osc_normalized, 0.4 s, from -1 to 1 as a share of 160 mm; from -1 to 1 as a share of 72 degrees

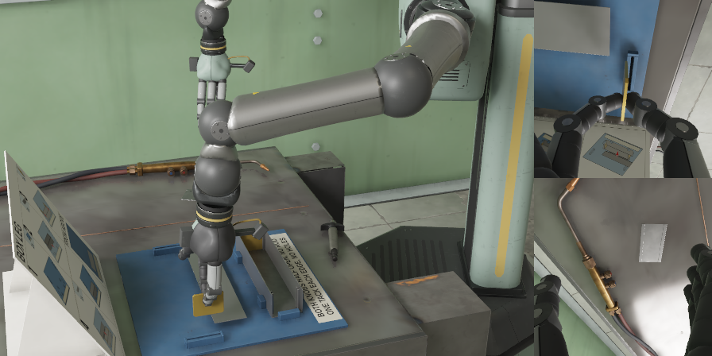R 559 -3 654, 0 0 -100, 0 100 0, 126, tips 0 -75 145, 23 74 147, 0 74 147, -23 74 147. L 473 638 564, 12 -3 -99, -38 92 -8, 0, tips 0 10 146, 23 -104 128, 0 -6 145, -23 -103 129. Base. Camera 238 1800 1330, 10 -90 -42, -99 -11 -1

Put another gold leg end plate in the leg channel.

[0.000, 0.000, 0.000, 0.000, 0.000, 0.000, -1.00, 0.000, 0.000, 0.000, 0.000, 0.000, 0.000, 0.000, 0.000, 0.000, 0.000, 0.000, 0.000, -0.316, -0.265, 0.034, -0.002, 0.006, 0.000, 1.00, 0.000, 0.000, 0.000, 0.000, 0.000, 0.000, 0.000, 0.000, 0.000, 0.000, 0.000, 0.000, 0.000, 0.000, 0.000]
